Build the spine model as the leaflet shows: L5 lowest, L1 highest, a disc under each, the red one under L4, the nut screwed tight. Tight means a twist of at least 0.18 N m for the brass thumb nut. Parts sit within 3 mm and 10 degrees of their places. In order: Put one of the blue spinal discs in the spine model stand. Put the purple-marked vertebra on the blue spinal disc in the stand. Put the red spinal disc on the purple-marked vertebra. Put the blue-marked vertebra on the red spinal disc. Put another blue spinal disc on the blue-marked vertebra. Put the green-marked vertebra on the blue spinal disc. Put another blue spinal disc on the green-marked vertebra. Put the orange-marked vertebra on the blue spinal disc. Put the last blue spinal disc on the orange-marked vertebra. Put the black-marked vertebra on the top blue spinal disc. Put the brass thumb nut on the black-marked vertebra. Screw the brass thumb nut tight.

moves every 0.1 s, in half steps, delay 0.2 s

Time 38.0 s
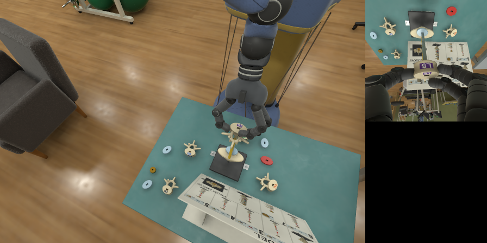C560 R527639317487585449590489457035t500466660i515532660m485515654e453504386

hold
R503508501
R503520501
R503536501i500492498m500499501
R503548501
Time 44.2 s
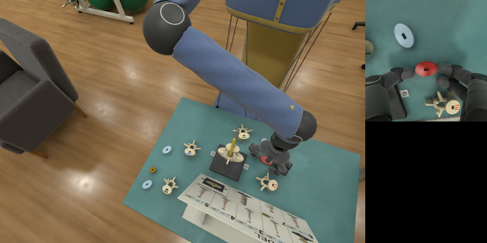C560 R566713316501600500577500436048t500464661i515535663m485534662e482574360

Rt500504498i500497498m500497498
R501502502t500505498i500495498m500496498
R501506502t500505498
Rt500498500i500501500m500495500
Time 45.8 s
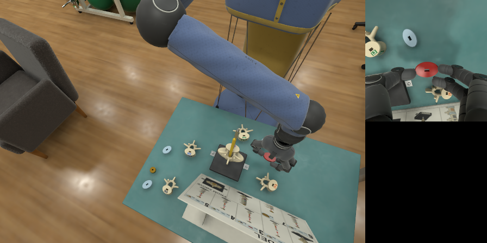C560 R566702316500600500577500436039t500467658i515534660m485524658e480567360

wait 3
R501498502
hold
R501500502
hold
R501498502
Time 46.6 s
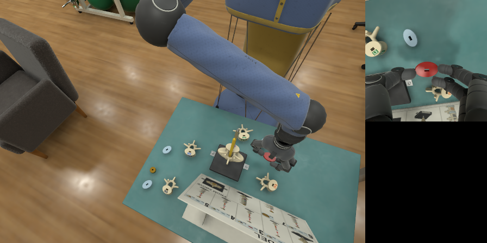C560 R566702316500600500577500436039t500467659i515533661m485523658e480567360

hold
R501490502e505490496
R501478502
R500454500
R496426500500498500500
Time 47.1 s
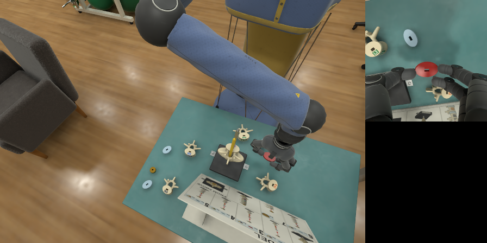C560 R566701316500600500577500436039t500467659i515533661m485523658e480566360

R488406498
R482392499500496500500e471424512
R480388498502496499500e469422515
R479386496502496499500e475422517
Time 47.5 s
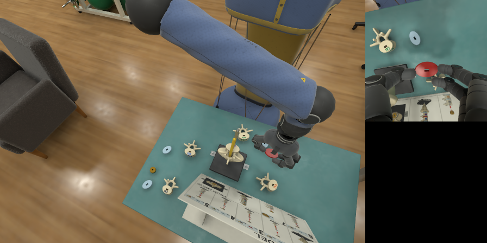C560 R564687316500600500577500437039t500467659i515533661m485523658e476556361

R481390497502494499500e474430520
R480388498502494499500e473432522
R475386498502496499500e472426527
R471392497502496499500e471430530
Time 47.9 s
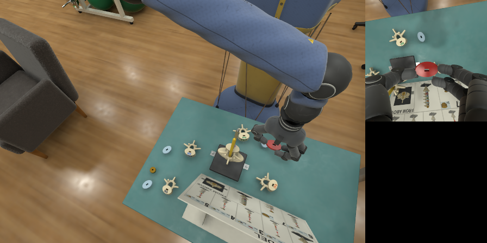C560 R560664315501600500580499440039t500467659i515533661m485523658e470540365

R462394499502496499500e468436533
R451396497502494499500e459434541
R435416499502494499500e461426547
R415436499502496499500e458422555
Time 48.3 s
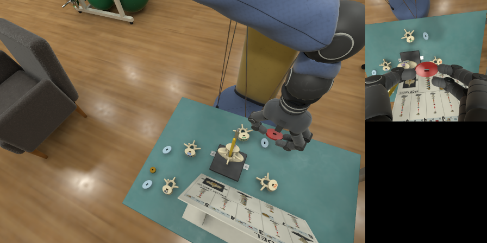C560 R553640315502600500582498442039t500467659i515533661m485523658e464524372

R405464501502496499500e451450553
R408490502502496499500e446484547
R427510503502496499500
R461520501
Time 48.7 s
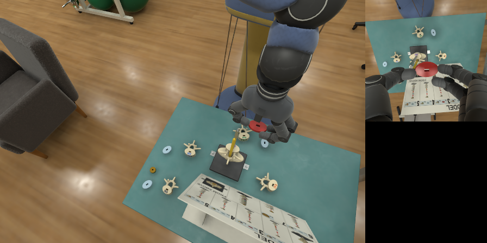C560 R536627314503600500584498445039t500467659i515533661m485523658e454509383

R487518501
R503508501
hold
hold
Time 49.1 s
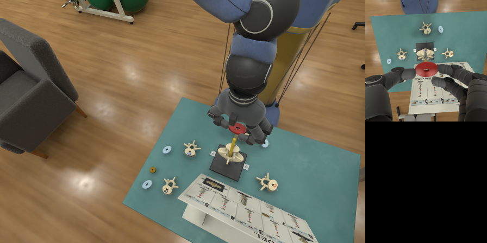C560 R525630314504600501585497447039t500467659i515533661m485523658e448511387

hold
R505506507
R507514512501502502500
R511518517500504504500
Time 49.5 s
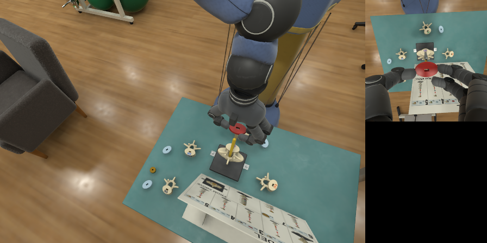C560 R525630315503600501585498447039t500467659i515533661m485523658e448511387

R511518517
R509518511501502502500
R504516505
R503512501t500506498i500490496
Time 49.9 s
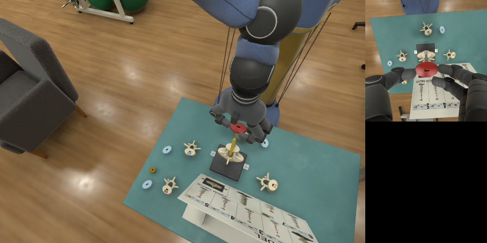C560 R526634318502600501584499445039t500467659i515533661m485523658e448513386

R503510501
hold
hold
hold
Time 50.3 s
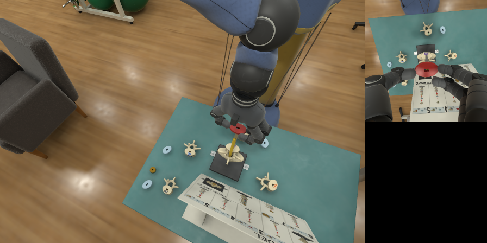C560 R526637318502600501583499445039t500467659i515533660m485523658e448515385

hold
hold
R504498500
hold
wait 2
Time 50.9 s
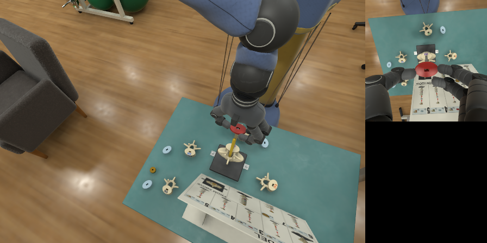C560 R527638318502600501583499445039t500467659i515533660m485523658e448515385

R503502501503500501500
R503506501
R504510498502500499500
R504512498502500499500
R503510501
